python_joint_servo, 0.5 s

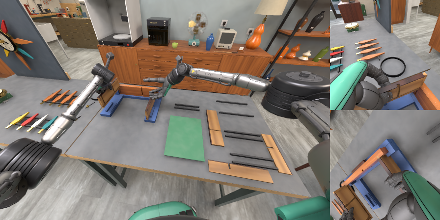R joints 89 36 -94 74 -67 40 -61, 646 -27 164, 24 96 -16, 26 -22 -94, 90, tips 15 -6 124, 21 100 126, 4 99 125, -12 100 122, -28 100 105. L joints 59 16 -40 69 1 -83 105, 714 200 136, 49 -19 -85, -37 -93 -1, 6, tips 16 -36 124, 22 -57 125, 9 -57 125, -10 -40 59, -20 -36 60. Torso joints 288. Base. Head -10 40. Camera 119 -15 506, 70 -14 -70, -18 -98 1
right.servo_j([1.550, 0.620, -1.645, 1.288, -1.167, 0.705, -1.064])
right.gripper.move(0.090)
right.move_thumb(0.015, -0.006, 0.124)
right.move_index(0.021, 0.100, 0.126)
right.move_middle(0.004, 0.099, 0.125)
right.move_ring(-0.012, 0.100, 0.122)
right.move_little(-0.028, 0.100, 0.105)
left.servo_j([1.028, 0.283, -0.690, 1.204, 0.009, -1.442, 1.831])
left.gripper.move(0.006)
left.move_thumb(0.016, -0.036, 0.124)
left.move_index(0.022, -0.057, 0.125)
left.move_middle(0.009, -0.057, 0.125)
left.move_ring(-0.010, -0.040, 0.059)
left.move_little(-0.020, -0.036, 0.060)
torso.move(0.288)
base.move(0.000, 0.000, 0.000)
head.move(-0.178, 0.699)

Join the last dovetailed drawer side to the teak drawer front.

right.servo_j([1.549, 0.620, -1.645, 1.287, -1.167, 0.705, -1.065])
right.move_thumb(0.015, -0.006, 0.125)
right.move_middle(0.004, 0.100, 0.125)
left.servo_j([1.033, 0.259, -0.695, 1.147, 0.003, -1.430, 1.832])
left.gripper.move(0.000)
left.move_thumb(0.019, -0.069, 0.108)
left.move_index(0.020, -0.043, 0.119)
left.move_middle(0.005, -0.040, 0.116)
left.move_little(-0.019, -0.036, 0.059)
